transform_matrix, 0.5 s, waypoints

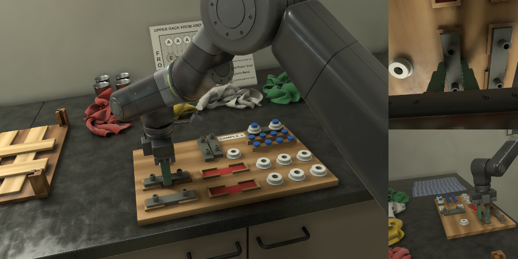R 547 443 897, 0 0 -100, -97 -22 0, 25. Base. Camera -99 319 1375, 88 6 -48, 3 -100 -8
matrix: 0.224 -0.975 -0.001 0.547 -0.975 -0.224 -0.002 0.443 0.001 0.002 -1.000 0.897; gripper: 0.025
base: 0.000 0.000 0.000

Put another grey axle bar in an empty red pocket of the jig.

matrix: 0.223 -0.975 -0.002 0.548 -0.975 -0.223 -0.002 0.444 0.002 0.002 -1.000 0.893; gripper: 0.037
